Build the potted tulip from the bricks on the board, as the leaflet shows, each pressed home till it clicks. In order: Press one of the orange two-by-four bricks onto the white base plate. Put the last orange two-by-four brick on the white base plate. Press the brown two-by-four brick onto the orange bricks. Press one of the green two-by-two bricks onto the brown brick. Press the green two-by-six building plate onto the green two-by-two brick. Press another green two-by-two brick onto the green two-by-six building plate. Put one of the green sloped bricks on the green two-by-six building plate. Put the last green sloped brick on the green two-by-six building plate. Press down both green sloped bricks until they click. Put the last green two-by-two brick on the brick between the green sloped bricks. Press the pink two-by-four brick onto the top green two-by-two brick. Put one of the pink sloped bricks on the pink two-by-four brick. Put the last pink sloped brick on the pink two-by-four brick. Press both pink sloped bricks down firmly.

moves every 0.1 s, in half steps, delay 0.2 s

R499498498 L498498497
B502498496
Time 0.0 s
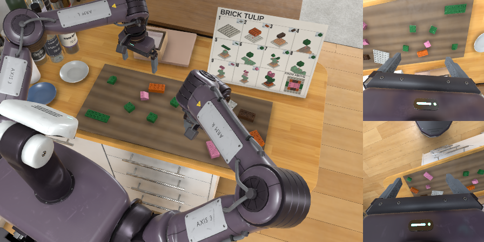C557 R520718374500600500414500550110e536633299 L466732457500600500414500550110e403657417

B506491484
R501500497 B512483469
B517475454
B521468443
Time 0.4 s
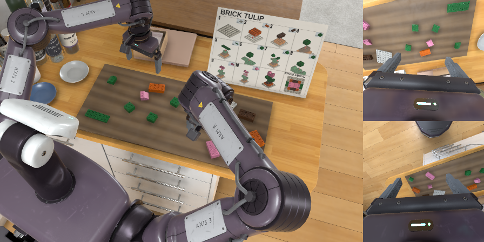C557 R523717371501600500415501553110e537633297 L472732457501600500415501553110e407657418

B523464435
L501498494 B525462431
B525461431
B523463435
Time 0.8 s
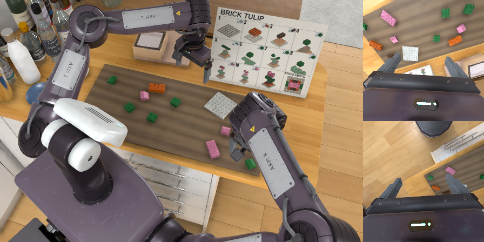C557 R553719354500600500426500568110e550633280 L518733447500600500426500568110e442657420

B520468442
B517475452
B513482465
B507489481
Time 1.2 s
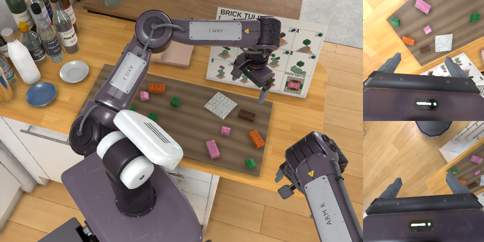C557 R577718329500600500440500580110e561633257 L561732427500600500440499580110e482657416

hold
hold
hold
hold
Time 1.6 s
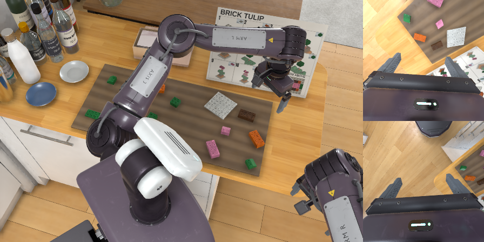C557 R582718322500600500444500583110e564633248 L571732421500600500444500583110e496657413

hold
hold
hold
hold
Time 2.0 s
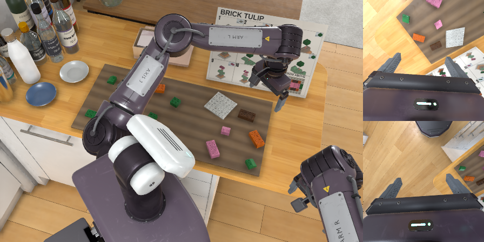C557 R582718323500600500444500583110e564633249 L570732421500600500444500583110e496657413

hold
hold
L476512510500504500496e485496507
L452528525500510500489e461486517
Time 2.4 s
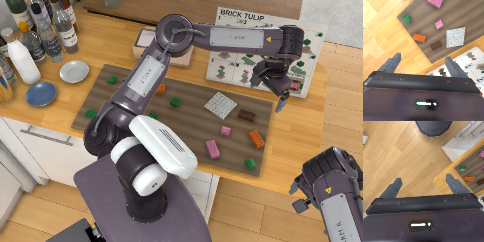C557 R582718323500600500444500583110e564633249 L570732421500600500444500583110e496657413

L425538542500516500500e439484527
L404544553500520500482e423494536
L391548559500522500500e415510541
L387550561499524498483e411520539
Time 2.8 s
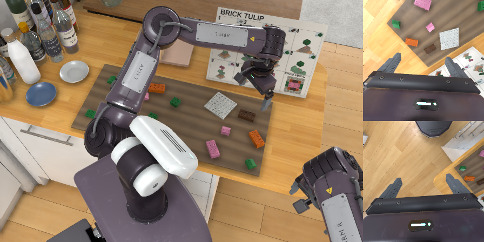C557 R582718323500600500444500583110e564633249 L559739428500600500452500588108e487655417

L387554561500524500500e410536537
L387554561500524500493e412546534
L387554561500524500500e414556528
L390554562500524500492e416560520
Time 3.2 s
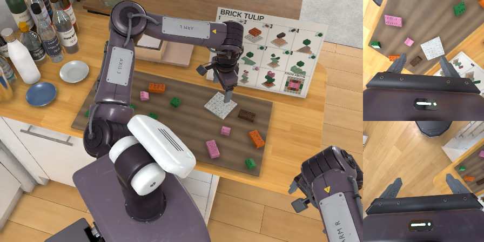C557 R582718323500600500444500583110e564633249 L534751443500600500469500595077e466659426

L387554561501524502500e420564512
L387554561501524502492e425562505
L389552560501526502500e430558497
L391550559502526499493e438554492
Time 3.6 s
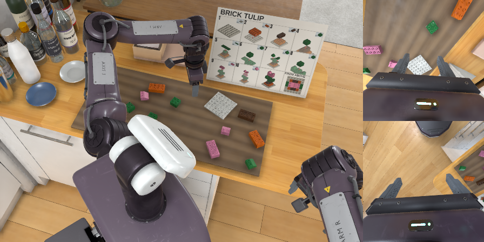C557 R582718323500600500444500583110e564633249 L510763457500600499487501599062e446672431

L394548557502524499500e446550489
L401544553501520502496e460536489
L421538543501516502500e478524495
L445530530503512501500e491516496
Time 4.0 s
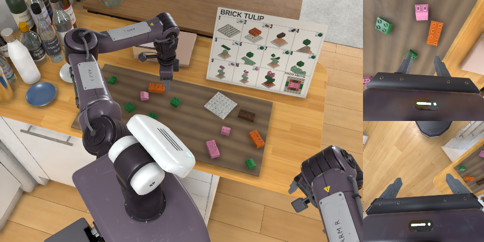C557 R582718323500600500444500583110e564633249 L486775471501600499506501600049e430685429

L471516514503508501500
hold
L501496497500500500500
hold
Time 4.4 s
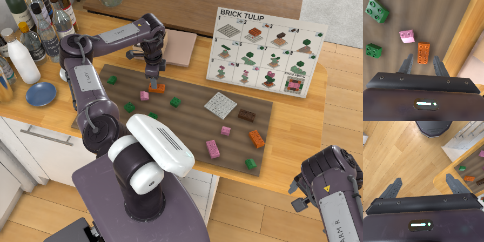C557 R582718323500600500444500583110e564633249 L476781477500600500514500599049e426689428

hold
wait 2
L500496496
L500494493
hold
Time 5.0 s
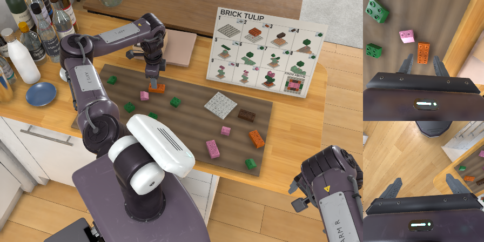C557 R582718323500600500444500583110e564633249 L476781477500600500513500599049e426689428

hold
hold
L502514499
L503530498
L503536498
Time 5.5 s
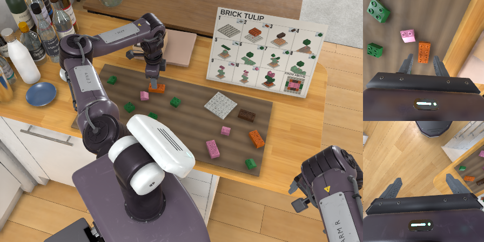C557 R582718323500600500444500583110e564633249 L476780477500600500513500599049e426689428

L501536497
L498528497
L498518497502500499470
L500508496
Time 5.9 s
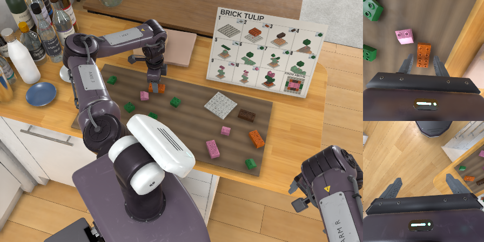C557 R582718323500600500444500583110e564633249 L477788477500600500513500599049e429689429

hold
L499498498
hold
hold
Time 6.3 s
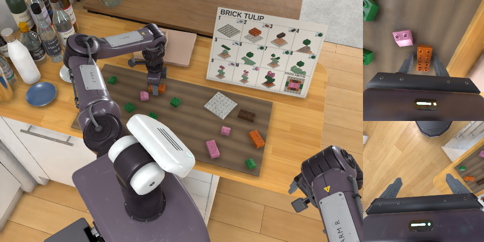C557 R582718323500600500444500583110e564633249 L477791477500600500513500599049e429690429

hold
hold
L500494496
L500476496
L504458495500498500500
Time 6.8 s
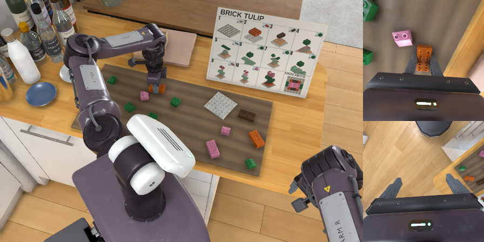C557 R582718323500600500444500583110e564633249 L477791477500600500513500599030e429690429

L527460490500486500500
L555470482500474500500
L585482473499462503500
L606488469498452501500
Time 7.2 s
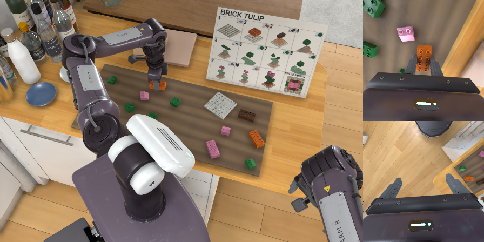C557 R581718323500600500444500583110e564633249 L479785476501600500509500600030e428689429

L614492467500448500500
L614494467500446500500
L613498465500446500500
L613500465502446499500
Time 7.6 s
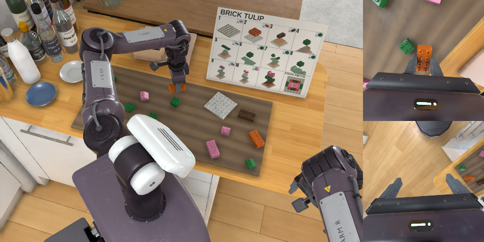C557 R582718323500600500444500583110e564633249 L501782470499600500475500597030e442687433

L608502465502448499500
L599504469501454497500
L579510476499462498500
L557512481500472500500
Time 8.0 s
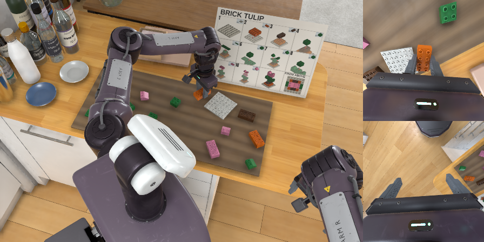C557 R582718323500600500444500583110e564633249 L526782463499600500439499579030e462688434

L529506489502486499500
L507500496
hold
hold
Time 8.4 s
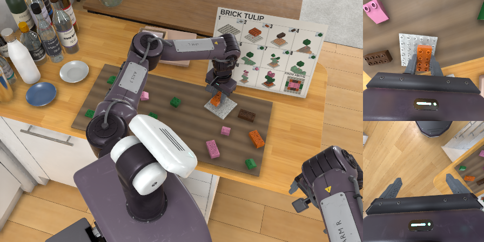C557 R582718323500600500444500583110e564633249 L539785459500600500423500564030e474691432

hold
hold
hold
hold
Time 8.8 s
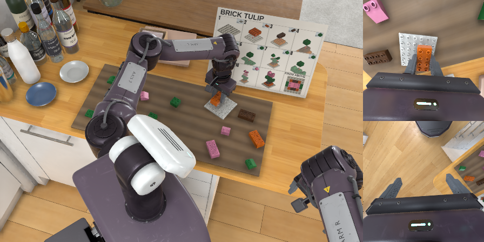C557 R582718323500600500444500583110e564633249 L539785459500600500423500564030e474691432

L496498498
hold
L499498498
hold
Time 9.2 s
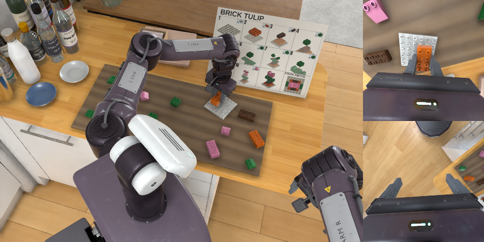C557 R582718323500600500444500583110e564633249 L539785459500600500424500564030e474691432

L500502496
L499512494500502500500
L497516492
L499512494
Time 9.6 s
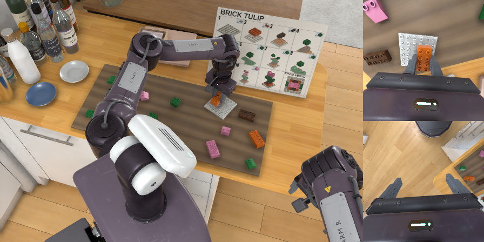C557 R582718323500600500444500583110e564633249 L539786459500600500424500565030e474691432

L501506497
hold
L499500498
L497500495
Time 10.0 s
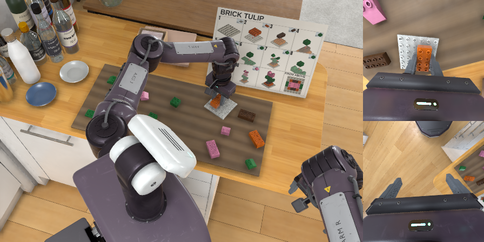C557 R582718323500600500444500583110e564633249 L539788459500600500424500565030e475693432

L497504495
L498512497
L499520498
L499524498
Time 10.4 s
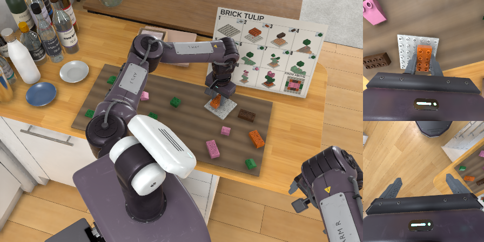C557 R582718323500600500444500583110e564633249 L539788458500600500424500565030e475693432

L497528499e511506498
hold
L497522499
L497512499
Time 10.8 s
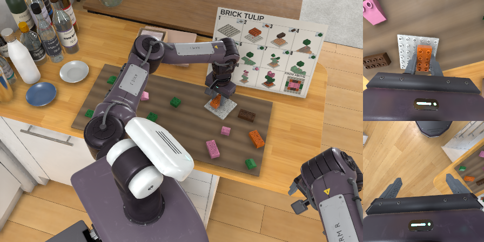C557 R581718322500600500444500583110e564633249 L539788458500600500424500565030e476692431

L497508499
L497506499
hold
hold
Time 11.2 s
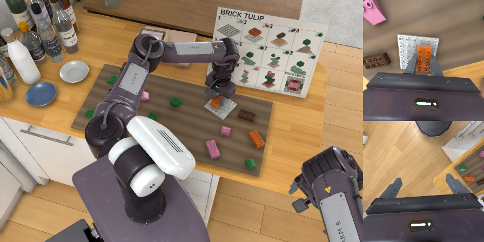C557 R582718323500600500444500583110e564633249 L539788458500600500424500565030e475692432

hold
L499498498
L499490498
L499488498500500500500
hold
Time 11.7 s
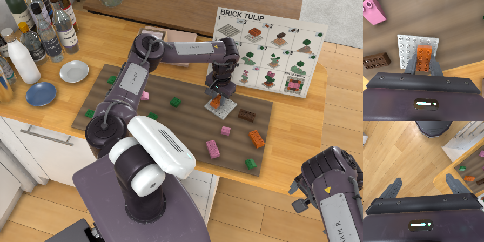C557 R582718323500600500444500583110e564633249 L539788458500600500424500565030e475692432

hold
hold
L498498497
hold
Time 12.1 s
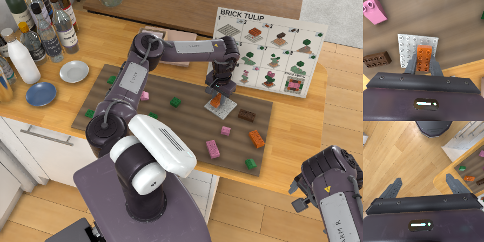C557 R582718323500600500444500583110e564633249 L539787459500600500424500565030e475691432

hold
L498500497
L497502495
L498504497
L499504498
L501502497
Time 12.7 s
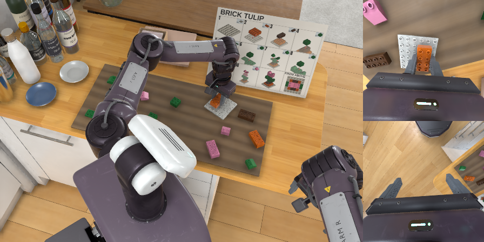C557 R582718323500600500444500583110e564633249 L539788458500600500424500565030e474691432

L500502496
L497502495
L497504495
L498512497
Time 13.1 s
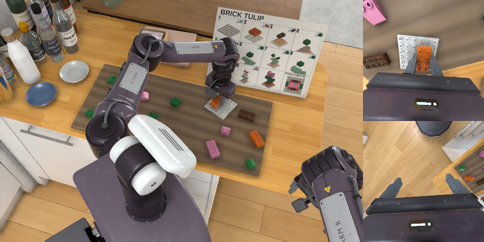C557 R582718323500600500444500583110e564633249 L539788458500600500424500565030e475692432

L498518497
L498524497
L498526497498502501500
hold
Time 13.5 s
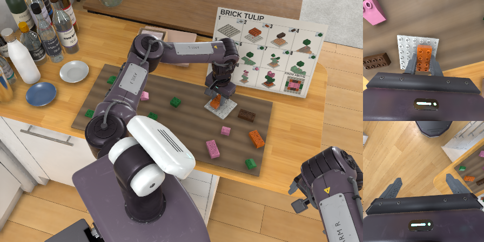C557 R581718322500600500444500583110e564633249 L539789458500600501424500565030e475692432

L498514497
L496504498
L496500498
hold
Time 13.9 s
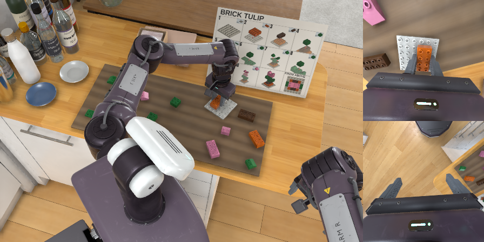C557 R582718323500600500444500583110e564633249 L539789458500600501424500565030e475693432

hold
L497500495
hold
L498500497498500501515
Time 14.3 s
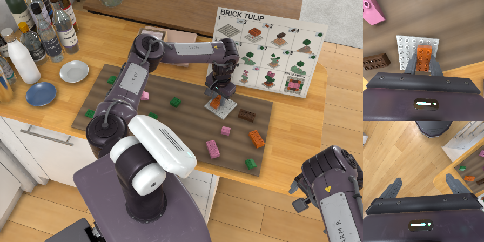C557 R582718323500600500444500583110e564633249 L539789458500600500425500566030e475693432

L498500497498500501513
hold
hold
hold
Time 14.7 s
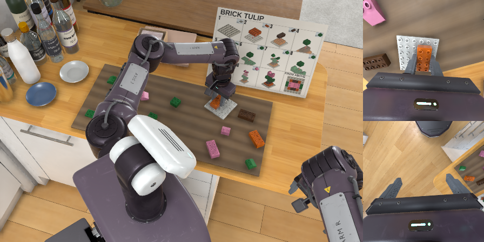C557 R582718323500600500444500583110e564633249 L539789458500600500425500566030e475692432

hold
hold
hold
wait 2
L499484498
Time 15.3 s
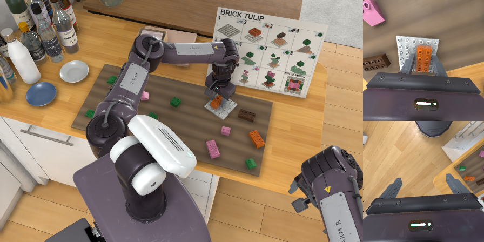C557 R582718323500600500444500583110e564633249 L539790458500600499425500566043e475693432

L499460498
L509452485502504499506
L528464461502510499500e519478493
L548478437500518500515e540482489
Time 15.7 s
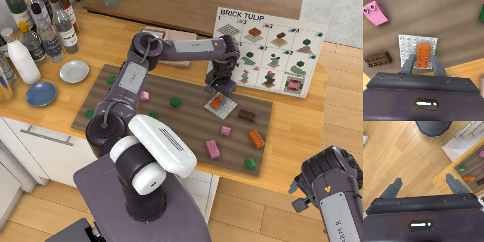C557 R582718323500600500444500583110e564633249 L539784458500600500425500566043e474691432

L568484417500526500500e558486483
L577490405500530500510
L579496401500532500500
L578498402500530500509
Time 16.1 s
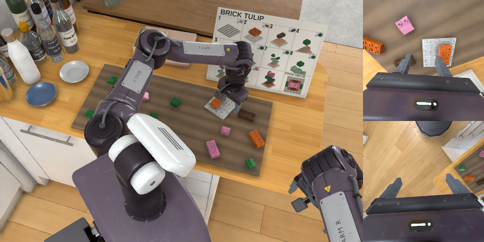C557 R582718323500600500444500583110e564632249 L551780444500600500436500577065e480687430

L574498407500528500500
L561500420500526500504
L546500441500520500500e553498464
L529498463499512498500
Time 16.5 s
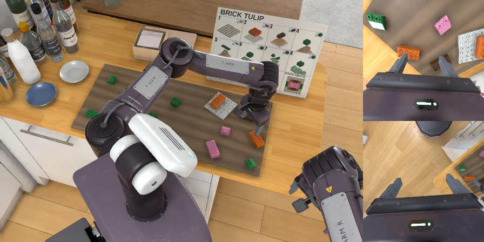C557 R582718323500600500444500583110e564632249 L568780423500600500455500589082e496687423

L511498484
hold
hold
hold
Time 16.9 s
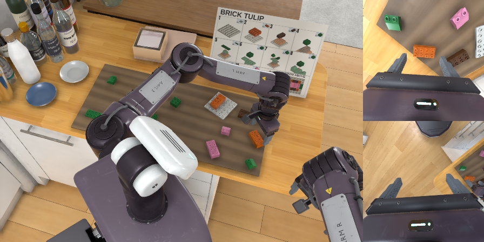C557 R582718323500600500444500583110e564633249 L573780416500600500462500593081e503687418

hold
hold
L494498499
hold
hold
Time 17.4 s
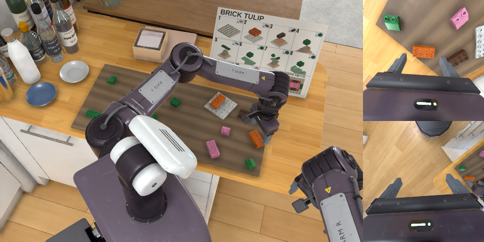C557 R582718323500600500444500583110e564633249 L573780416500600500462500593081e503687418

hold
hold
L499516498
L499532498501500502500
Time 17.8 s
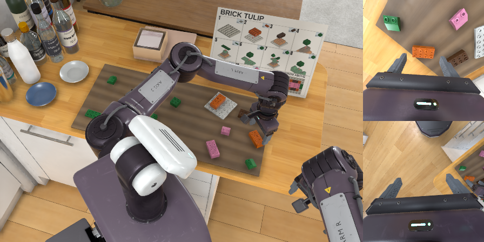C557 R582718323500600500444500583110e564633249 L573780416500600500462500593081e502687418

L496538498
L497536499
L497530499
L497520499499500498470
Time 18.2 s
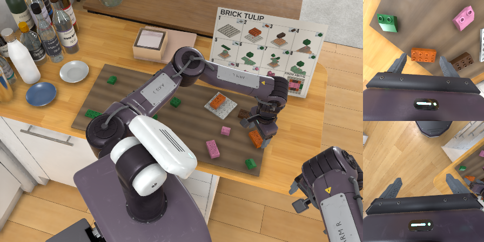C557 R582718323500600500444500583110e564633249 L573787416499600500462500593081e504690417

L496510498
hold
hold
hold
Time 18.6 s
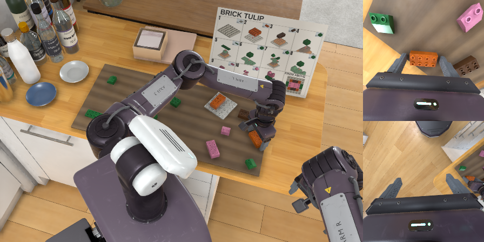C557 R582718323500600500444500583110e564633249 L573791416500600499462500593081e504693417

hold
hold
hold
L499494498
L499476498
